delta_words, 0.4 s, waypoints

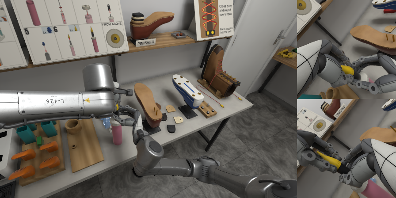R -102 494 450, -92 4 39, 39 1 92, 20, tips 15 30 134, 25 67 135, 6 66 135, -11 66 131. L -106 456 451, -1 100 -1, 0 -1 -100, 18, tips 16 -33 134, 26 -67 136, 7 -68 136, -11 -45 63. Base. Camera 713, 5 67 74, 100 -7 0

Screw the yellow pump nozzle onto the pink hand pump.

R away 1 tipaway 0 close 15t501529490i498487496m500488495r500498500 L left 1 away 1 cw 41 tipright 1 close 15t503470489i498515495m499515493r500499497 B500500500
